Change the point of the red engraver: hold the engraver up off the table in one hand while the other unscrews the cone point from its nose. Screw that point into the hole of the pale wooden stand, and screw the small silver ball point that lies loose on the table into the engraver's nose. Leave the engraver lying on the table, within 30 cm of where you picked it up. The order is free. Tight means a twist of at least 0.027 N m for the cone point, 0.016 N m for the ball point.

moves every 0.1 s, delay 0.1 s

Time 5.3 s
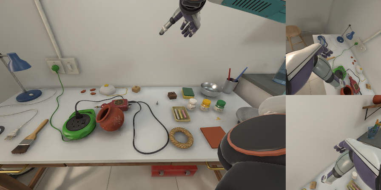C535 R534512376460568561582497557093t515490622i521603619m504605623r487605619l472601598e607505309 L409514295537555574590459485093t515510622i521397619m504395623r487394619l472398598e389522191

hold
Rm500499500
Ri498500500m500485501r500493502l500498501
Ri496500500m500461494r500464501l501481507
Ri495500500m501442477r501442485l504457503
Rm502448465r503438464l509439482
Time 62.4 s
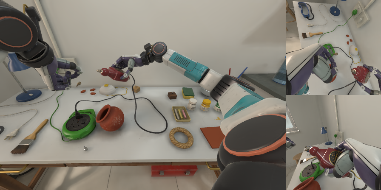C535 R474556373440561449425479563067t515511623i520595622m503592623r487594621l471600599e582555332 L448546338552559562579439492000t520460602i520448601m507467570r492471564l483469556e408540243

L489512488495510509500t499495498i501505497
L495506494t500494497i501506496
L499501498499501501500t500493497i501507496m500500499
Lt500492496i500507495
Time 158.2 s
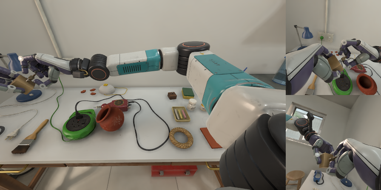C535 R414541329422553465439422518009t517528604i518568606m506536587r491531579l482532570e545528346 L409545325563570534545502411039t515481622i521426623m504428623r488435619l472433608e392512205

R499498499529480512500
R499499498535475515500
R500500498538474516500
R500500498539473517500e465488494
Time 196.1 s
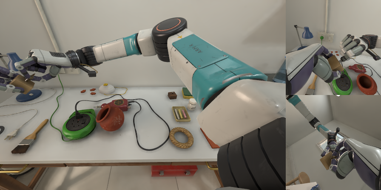C535 R414541327430555455470420449000t514537604i521557604m507532570r492529564l483531556e525515342 L409544324564570533545502411039t516482622i521427623m504429623r488435619l472433608e392512204

R501500499484512491500
R501500499488509493500t507511493i500488492e512498501
R501499499492506495500
hold
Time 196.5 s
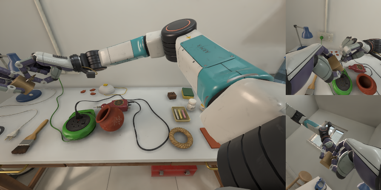C535 R414542328430555454453416472000t514538604i521556603m507532570r492529564l483531556e532517344 L409545325564570533545502411039t516482622i521427623m504429623r488435619l472433608e392513204

R500502500 L499502500
R499500500 L499500500
hold
R500498499
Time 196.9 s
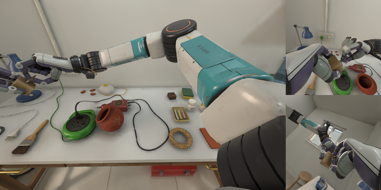C535 R413543328430555454451417474000t515538604i521556603m507532570r492529564l483531556e532516344 L409546325564570533545502411039t516482622i521427623m504429623r488435619l472433608e392513205

Rt508511493i501489493 L500499500
R501499500500501500500 L501499500
R501499499498502499500
R501499498496503498500i502490494
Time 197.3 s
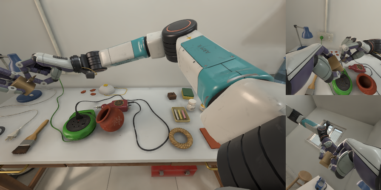C535 R413543328430555455451417475000t517537604i519556603m507532569r492529564l483531556e533516344 L410546325564570533545502411039t515482622i521428623m504429623r488435619l472433608e392513205

R501500498495504497500
R501500498495503497500
R501499498497502498500
Ri500489493
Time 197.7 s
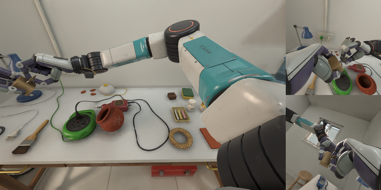C535 R413543328430555454447417483000t518537604i521556603m507532569r492529564l483531556e535517344 L410546325564570533545502411039t514482622i522428623m504428623r488435619l472433608e392513204

hold
hold
R500499500
hold
hold
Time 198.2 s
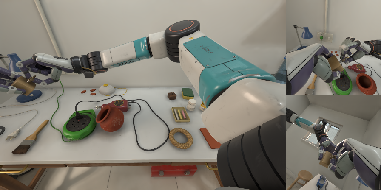C535 R413543328430555454446417483000t518537604i521556603m507532569r492529564l483531556e535517344 L410545325564570533545502411039t515482622i522428623m504429623r488435619l472433608e392513204

R501500498 L499499500
R500499500
R500499500
hold
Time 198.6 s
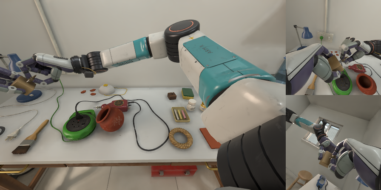C535 R413542328430555454446417483000t518537604i521556603m507532569r492529564l483531556e535517344 L410545325564570533545502411039t515482622i521428623m504429623r488435619l472433608e392513205

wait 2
Rt503506496i500494496
Rt499500500i500500501r500500501
Rt500499500i500501500r500500501
Rr500500499
Rt501498500i500500499r500500499
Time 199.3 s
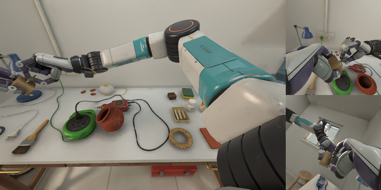C535 R413542328430555454446417483000t517536605i521558604m507532569r492529565l483531556e535517344 L409545325564570533545502411039t515482622i521428623m504429623r488435619l472433608e392513204

Ri500501500
Rt501494500i500505501m500500501r500500501 Lm500512497
Rt501491499i499510501m500501508r500500505l500500502
Rt500490501i497510501m500502513r499501510l500500508
Rt500496500i498506501m500503513l500500509
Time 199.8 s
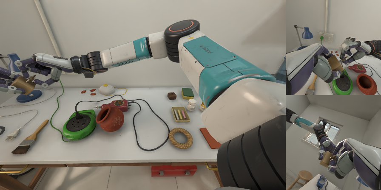C535 R413543328430555454446417483002t518531604i521563605m507532571r493529566l483531557e535517344 L409545325563570534545502411039t516482622i521427623m504428623r488435619l472433608e392513204

Rt499500500i498501500m499503509r499502508l500501509
Rt500502499m499502505l499502507
R501499499503498502500i499499500m500501503
R501499497508493506500m500501502r500501501
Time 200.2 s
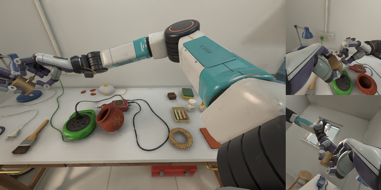C535 R413543328430555454446417483010t517527604i518568605m506535585r491531576l483531567e535517344 L409545325563570534545502411039t516482622i521427623m504428623r488435619l472433608e392513204

R500499497512490508500l500500502
R500499499514489508500
R500499499511492507500
R500500499505496503500
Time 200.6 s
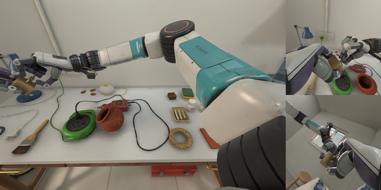C535 R413542327430555454458417463010t518527604i518568605m506536586r491532578l482532570e530517343 L409545325563570534545502411039t516482622i521427623m504428623r488435619l472433608e392513204

hold
R501499500500500500500
hold
Rt500503500i501496499
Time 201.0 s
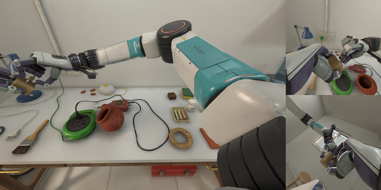C535 R413542327430555454462417458010t518527604i518568605m506536586r491532578l482532570e529517343 L409545325563570534545502411039t516482622i521427623m504428623r488435619l472433608e392513205

R500500499t500505500i501495499
hold
Ri500495499
Rt500502500i500495499
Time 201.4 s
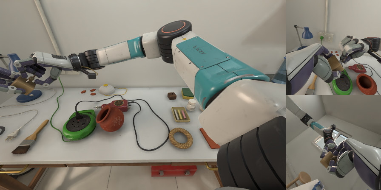C535 R413542327430555454462417458004t518531604i519564605m506536586r491532578l482532570e529517343 L409545325563570534545502411039t516482622i521427623m504428623r488435619l472433608e392513205

hold
Rt500502500i501496499
Rt500503500i501496499
Rt500503500i501496499
Rt500500499i500499500
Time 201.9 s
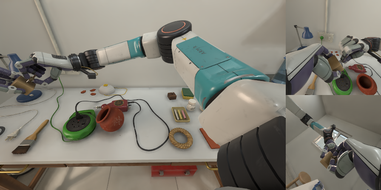C535 R413542327430555454462417459000t518534604i519558604m506536586r491532578l482532570e529517343 L409545325563570533545502411039t516482622i521427623m504428623r488435619l472433608e392513205

Rt500502498i500498498m500499498r500499498l501500499
Rt501505497i501495497m500498496r500499496l502499496
Rm500498496
Rt500506498i501493497m500498496r500499496l502499496
Rt500506497m500498496r500499496l502499496
Rm500499496r500499496l501499496
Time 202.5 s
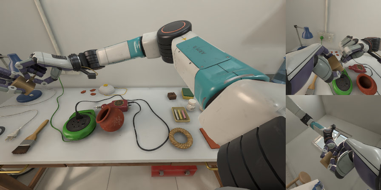C535 R413542327430555454462417458000t518536604i519557604m506534582r492530574l483531565e529517343 L409545325563570533545502411039t516482622i521427623m504428623r488435619l472433608e392513204

Rm500499496r500499496l501499496
Rm500499496r500499496 Lt502479495i500512498m500506498
Rm500499496r500499496l501500498 Lt501500500i500499500m500501500
Rm501499496r500499496l500501498 Lt500501500m500499500r500499500l500499500
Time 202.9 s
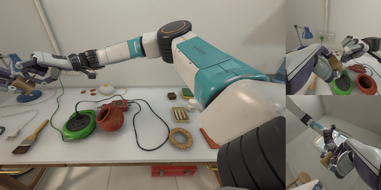C535 R413542327430555454462417458000t518536604i519557604m506533577r492529570l484529561e529517343 L409545325563570534545502411040t516482622i521427623m504428623r488435619l472433608e392513204

Rm501499496r500499496
Lt500500499i500499500m500499500r500498500l500498500
Ri502493496m500500497r500500496l500501499 Lm500499500r500498500l500498500
Lt500504500i500495500m500495500r500494500l500495500
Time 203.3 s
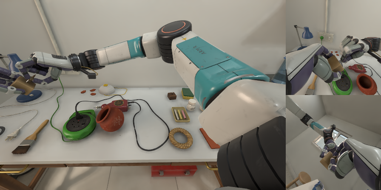C535 R413542327430555454462417458000t518537604i519558604m507532573r492528567l483530558e529517343 L409545325563570534545502411044t516485622i521425623m504427624r488434619l472432608e392513204

Lt500505500i500493500m500493500r500488500l501491499
Rm500501498r500500497 Lt499506500i500492499m500491499r500487500l501487498
Lt499506500i500491500m500490499r500485500l500487498
Lt499507500i500491499m500490499r500486500l500488497
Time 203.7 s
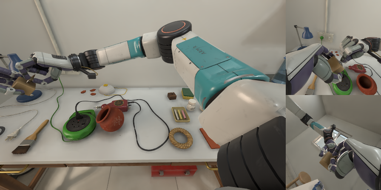C535 R413542327430555454462417458000t518537604i521558604m507532570r492528565l483531557e529517343 L409545325563570534545502411057t516490622i521417623m504418623r488421620l473421607e392513204

Lm500492500r500489500l500491497
Ll500493498
hold
hold
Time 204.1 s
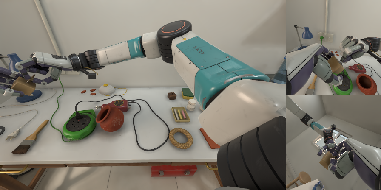C535 R413542327430555454462417458000t518537604i521558604m507533570r492528564l483531557e529517343 L409545325563570534545502411071t515496622i521410623m504409623r488409620l473409604e392513204

Rt501504498i500492495l501500500
L501499499
hold
hold
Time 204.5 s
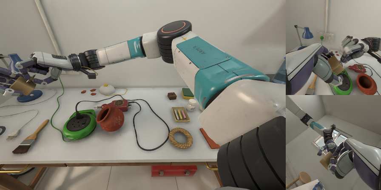C535 R414542327430555454462417459000t518536604i519557604m507533570r492528564l483531556e529517343 L409545325563570533545502411072t515496622i521410623m504409623r488409620l472408603e392513204

hold
hold
L501500501
hold
